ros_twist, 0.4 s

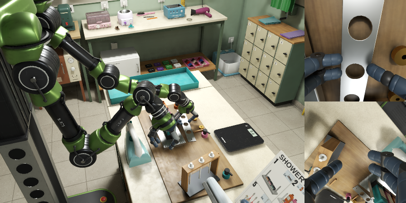R 456 -304 276, 0 0 -100, -75 66 0, 40, tips 0 -29 145, 12 28 147, -12 28 146. L 703 54 19, 0 1 -100, 99 -13 0, 33, tips 0 24 128, 12 -26 130, -12 -26 130. Base. Camera 236 -979 1006, 21 78 -59, 96 -28 -3

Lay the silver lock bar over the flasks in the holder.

right_twist: {linear: {x: -0.001, y: 0.000, z: 0.000}, angular: {x: 0.00, y: 0.00, z: 0.00}}
right_gripper: {position: 0.041}
right_thumb: {thumb_x: 0.000, thumb_y: 0.000, thumb_z: 0.000}
right_index: {index_x: 0.000, index_y: 0.000, index_z: 0.000}
right_middle: {middle_x: 0.000, middle_y: 0.000, middle_z: 0.000}
left_twist: {linear: {x: 0.000, y: 0.000, z: 0.014}, angular: {x: 0.00, y: 0.00, z: 0.00}}
left_gripper: {position: 0.018}
left_thumb: {thumb_x: 0.000, thumb_y: -0.005, thumb_z: -0.001}
left_index: {index_x: 0.000, index_y: 0.006, index_z: 0.000}
left_middle: {middle_x: 0.000, middle_y: 0.005, middle_z: 0.000}
cmd_vel: {linear: {x: 0.000, y: 0.000}, angular: {z: 0.000}}
